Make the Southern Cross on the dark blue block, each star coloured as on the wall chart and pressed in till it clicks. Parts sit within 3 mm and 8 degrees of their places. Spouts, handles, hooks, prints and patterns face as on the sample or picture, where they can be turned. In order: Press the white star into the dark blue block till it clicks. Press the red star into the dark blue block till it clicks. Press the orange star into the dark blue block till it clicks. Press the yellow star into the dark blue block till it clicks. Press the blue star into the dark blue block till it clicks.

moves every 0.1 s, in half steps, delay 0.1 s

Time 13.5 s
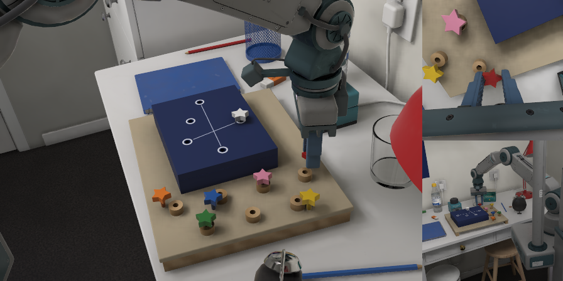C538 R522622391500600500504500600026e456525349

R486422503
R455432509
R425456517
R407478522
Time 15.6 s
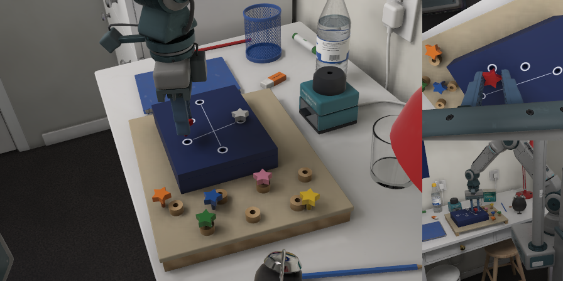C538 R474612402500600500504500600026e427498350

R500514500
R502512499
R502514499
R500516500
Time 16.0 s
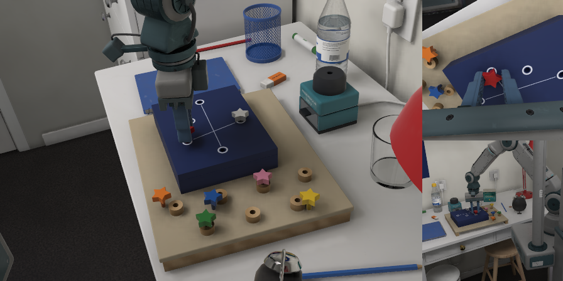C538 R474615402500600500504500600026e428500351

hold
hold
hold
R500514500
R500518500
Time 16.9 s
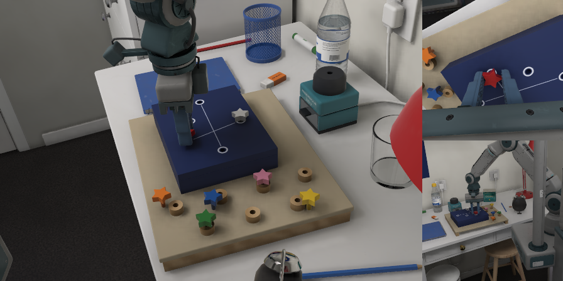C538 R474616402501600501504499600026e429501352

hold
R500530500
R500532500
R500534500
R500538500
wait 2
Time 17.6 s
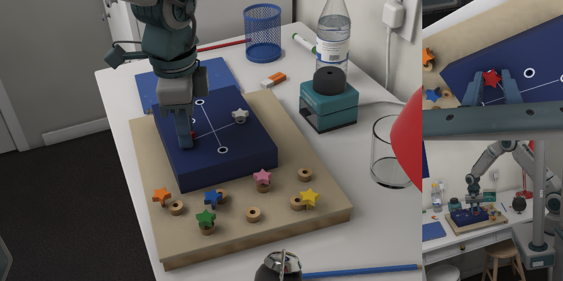C538 R474617402501600501504499600026e429501353

R500516500
R500504500
R500502500
R500502500500500500510
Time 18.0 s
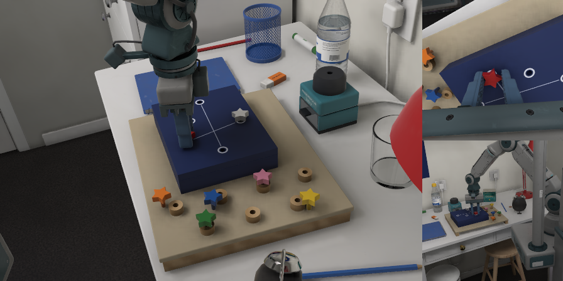C538 R474617402500600500504500600026e429501352

hold
hold
hold
R499496498
R499482498
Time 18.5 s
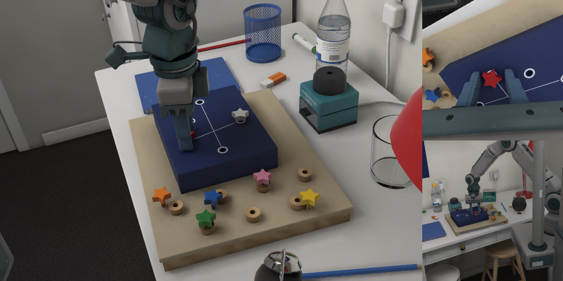C538 R474618402500600500504500600036e429501352

R497466490500498500500
R486462458500492500500
R473472423498486501500
R466488407500482500500
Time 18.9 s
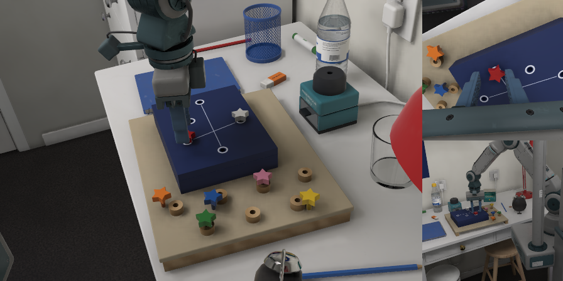C538 R473612398500600500501500600036e426497348

R467504408500480500500
R473520426500480500500
R481532449498480501500
R490532474498482501500
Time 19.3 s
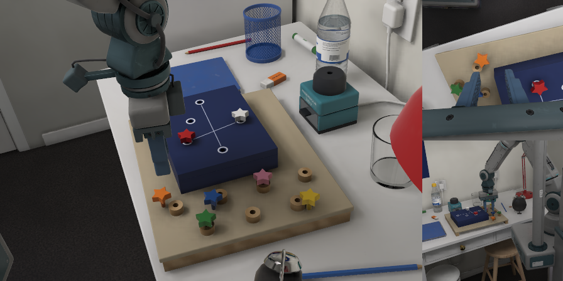C538 R466612380501600501487499599036e422489337

R497524490500486500500
R498512497500492500500
hold
hold
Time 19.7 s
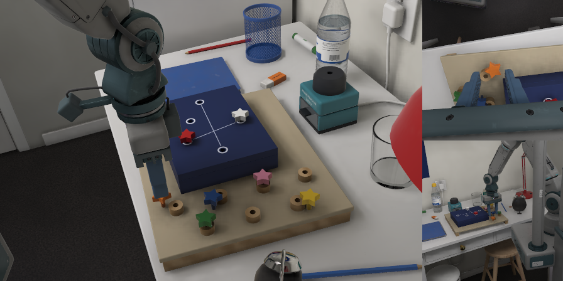C538 R464617376500600500476500597036e425490337

R503516501
R503530501
R500532500
R500526500
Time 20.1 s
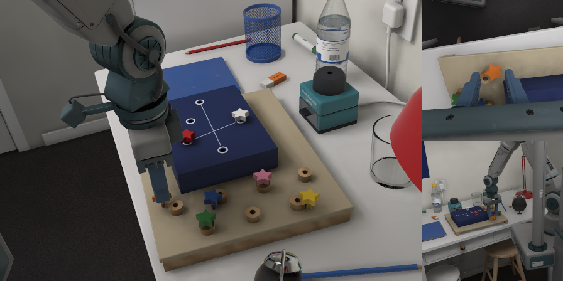C538 R465621376500600500476500597036e426492338

R499518498
R500508500
R500502500
hold
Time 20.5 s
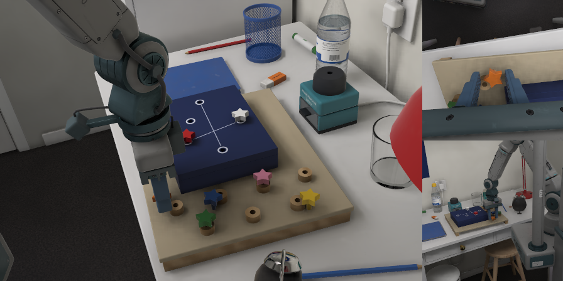C538 R465625376500600500476500597036e428494340

R500500500500500500464
hold
hold
hold
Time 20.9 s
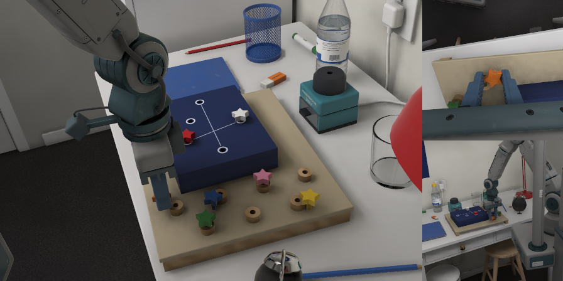C538 R465625376500600500476500597026e428494340

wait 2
R500482500
R500462500
R506436503500494500500
R516420512500488500500
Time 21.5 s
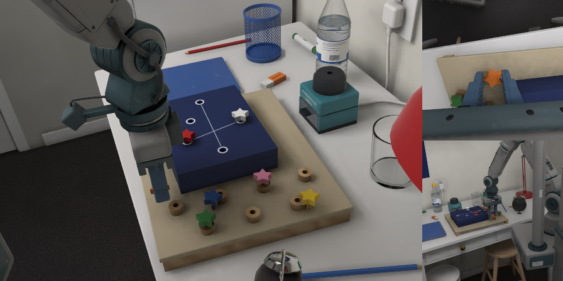C538 R465619376500600500476500597026e426492338

R540432531500484500500
R564460549500480500500
R576486559499478503500
R573498558500478500500
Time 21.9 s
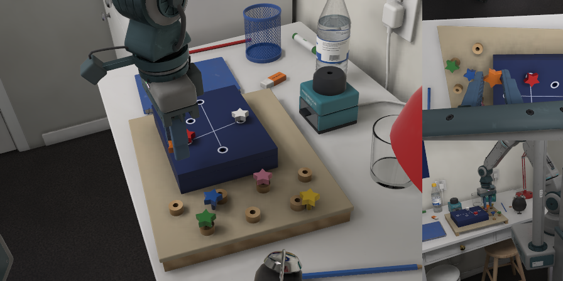C538 R475607384500600500463500593026e425490336

R561504548502480499500
R548510537502480499500
R530514522500482500500
R516514512500484500500
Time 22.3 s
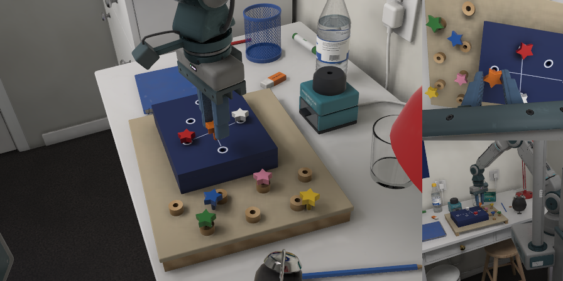C538 R488608394500600500449500586026e435499341

R505508504502490499500
hold
hold
hold
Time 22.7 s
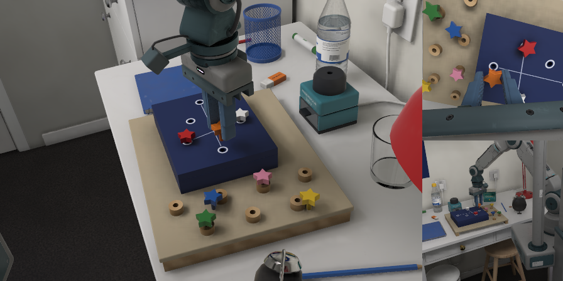C538 R489610394500600500444500583026e438501342

R500510500
R500518500
R500522500
R500518500
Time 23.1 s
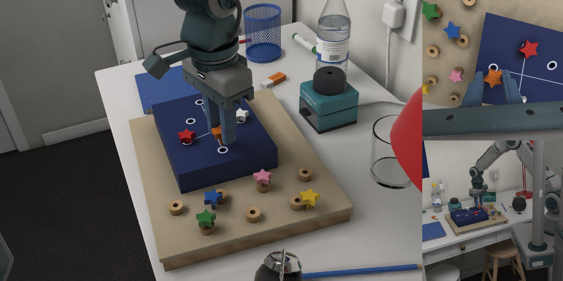C538 R489612395500600500444499583026e438502343

R500514500
R500514500
R500514500
R500514500
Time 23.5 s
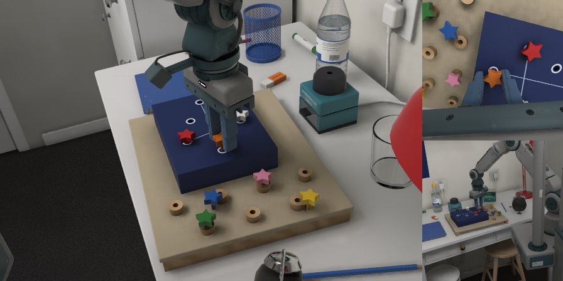C538 R489615395500600501444499583026e440503344

R499514498
R499514498
hold
R500508500
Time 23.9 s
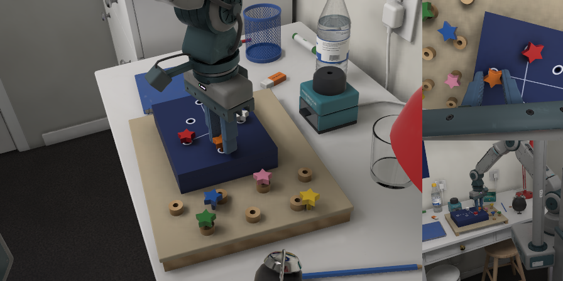C538 R489616395500600501444499583026e440504344

hold
R500514500
R500518500
R500524500
R500528500
hold
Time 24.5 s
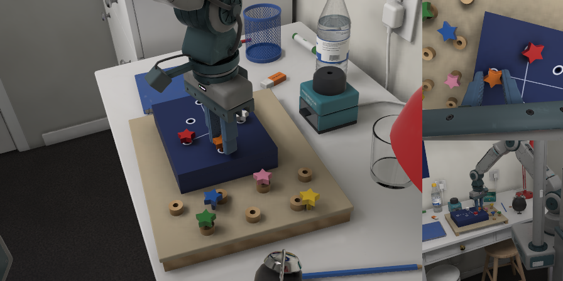C538 R489616395500600501444499583026e440504344

R500528500498500501500
hold
hold
R500530500
R500534500
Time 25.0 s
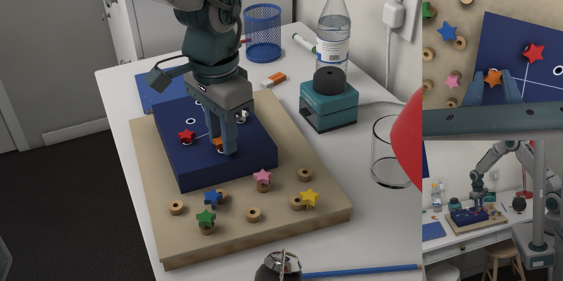C538 R489617395500600501444500583026e440504345

R500536500
R501534502
hold
hold
